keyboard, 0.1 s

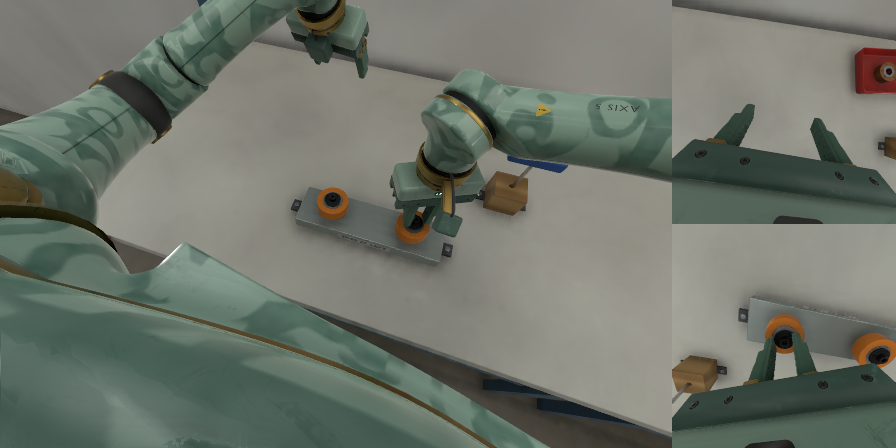R 137 420 236, 1 100 0, -99 1 -11, 24. L 7 324 505, 20 88 44, 90 1 -44, 79. Base. Camera 1347, 0 88 47, 100 0 0

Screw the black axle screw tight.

R> q12
